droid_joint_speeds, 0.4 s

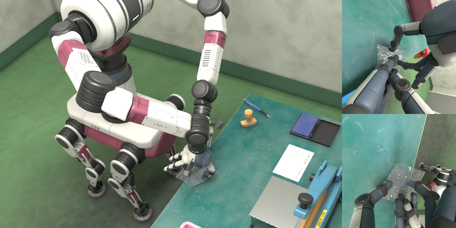R joints 111 37 53 73 -68 -66 -165, 631 -306 20, -11 2 -99, -97 -22 10, 29, tips 0 -24 144, 23 103 129, 0 23 147, -23 101 130. L joints 100 -7 56 70 -9 3 78, 600 -265 44, 26 -81 -53, -35 -59 72, 0, tips 0 -20 143, 23 -9 155, 0 -32 158, -23 -10 155. Torso joints 146. Camera 1226 -1113 1268, -46 56 -69, 83 54 -12

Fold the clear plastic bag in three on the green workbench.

[-0.02, -0.03, 0.01, -0.05, 0.01, -0.01, -0.02, 0.72, 0.000, 0.000, 0.000, 0.000, 0.000, 0.000, 0.000, 0.000, 0.000, 0.000, 0.000, 0.000, 0.02, -0.03, -0.04, 0.04, 0.07, 0.14, 0.03, 1.00, 0.000, 0.000, 0.000, 0.000, 0.000, 0.000, 0.000, 0.005, -0.002, 0.000, 0.000, 0.000, 0.000]
